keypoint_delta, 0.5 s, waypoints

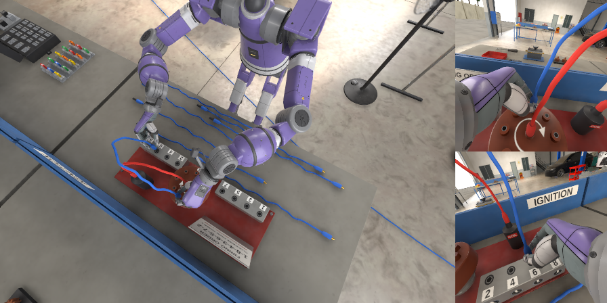R -316 767 349, 28 74 -62, -92 2 -39, 3, tips 18 35 124, 17 59 126, 7 45 63, -10 43 55. L -177 717 136, -64 76 11, 20 3 98, 2, tips 15 -35 124, 16 -60 125, 7 -45 63, -10 -43 56. Base. Camera 871, -1 92 39, 100 1 0

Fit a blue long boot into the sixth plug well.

R500506500496501500504501504t499523491i503473488m500500500r500499501 L501505500499499495501500504t503475490i505525489m500500500r500501500 B500500500
